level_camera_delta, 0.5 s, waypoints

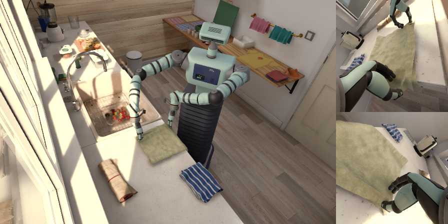R -131 1125 990, -9 99 7, 42 10 -90, 31, tips 13 18 104, 18 62 105, 3 62 105. L 80 1125 1121, 2 99 10, 18 -10 98, 31, tips 13 -18 105, 18 -62 105, 4 -61 105. Base. Camera 2063, 4 67 74, 100 -6 0

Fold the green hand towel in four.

R508460519493507495518t500491500i500508500m500509500 L533465481491506502518t500509500i500491500m500491500 B500500500
